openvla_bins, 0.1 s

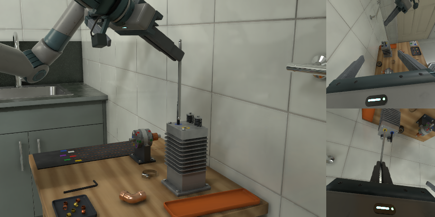R 30 -128 818, 66 41 62, -62 -16 77, 7. L -114 -225 1086, 58 66 -49, -79 29 -54, 128. Camera 403, 0 -98 -21

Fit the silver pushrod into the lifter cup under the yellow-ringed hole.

131 129 131 128 128 128 0 128 128 128 128 128 128 255
